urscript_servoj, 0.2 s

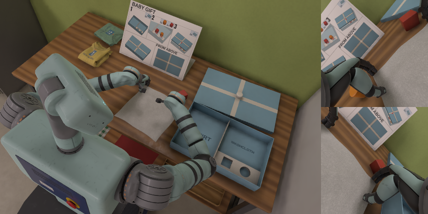R joints 47 33 -42 98 49 -97 86, 557 -127 19, 0 0 -100, 100 -5 0, 41, tips 13 12 104, 18 66 105, 3 66 105. L joints 49 24 -39 89 46 -93 75, 578 82 20, 0 -1 -100, -100 6 0, 42, tips 13 -12 104, 18 -67 105, 4 -67 105. Torso joints 230. Base. Camera -87 -298 994, 51 21 -83, 47 -88 7
servoj([0.8217, 0.5740, -0.7406, 1.7088, 0.8558, -1.6906, 1.5051]) # right
rq_move(124) # right
set_thumb([0.013, 0.012, 0.104]) # right
set_index([0.018, 0.066, 0.105]) # right
set_middle([0.003, 0.066, 0.105]) # right
servoj([0.8618, 0.4177, -0.6829, 1.5584, 0.8023, -1.6293, 1.3136]) # left
rq_move(121) # left
set_thumb([0.013, -0.012, 0.104]) # left
set_index([0.018, -0.067, 0.105]) # left
set_middle([0.004, -0.067, 0.105]) # left
set_torso([0.230])
set_base([0.000, 0.000, 0.0000])

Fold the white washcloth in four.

servoj([0.8154, 0.5720, -0.7455, 1.7028, 0.8427, -1.6763, 1.5018]) # right
set_thumb([0.013, 0.012, 0.105]) # right
servoj([0.8559, 0.4167, -0.6877, 1.5523, 0.7910, -1.6138, 1.3103]) # left
